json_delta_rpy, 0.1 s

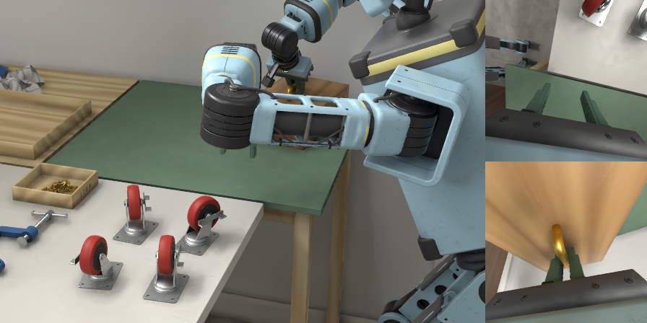R 452 -332 961, -6 -58 -81, 99 -12 1, 12. L 434 146 988, 0 0 -100, 99 11 0, 58. Base. Camera -160 1634 1748, 33 -84 -44, -93 -37 1

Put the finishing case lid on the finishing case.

{"right": {"position": {"x": -0.8, "y": -0.2, "z": -1.1}, "rotation": {"roll": -0.2, "pitch": -0.1, "yaw": 0.0}, "grip": 0.41}}
